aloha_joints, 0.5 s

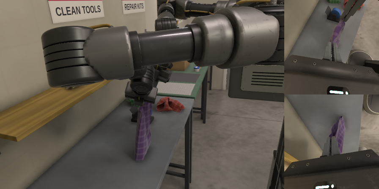R joints 101 11 -108 125 -69 -23 113, 457 -52 281, 34 18 -92, -94 5 -34, 2. L joints 91 36 -112 131 -30 -32 -97, 457 60 283, 35 -60 -72, -94 -23 -26, 4. Torso joints 942. Base. Camera 128 759 637, 38 -84 -38, -92 -38 -8
[1.583, 0.632, -1.947, 2.279, -0.516, -0.554, -1.695, 0.04, 1.757, 0.198, -1.886, 2.186, -1.202, -0.400, 1.971, 0.02, 0.942, 0.000, 0.000, 0.000]

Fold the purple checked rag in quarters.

[1.583, 0.633, -1.947, 2.279, -0.516, -0.553, -1.697, 0.00, 1.757, 0.197, -1.886, 2.187, -1.203, -0.401, 1.974, 0.00, 0.942, 0.000, 0.000, 0.000]
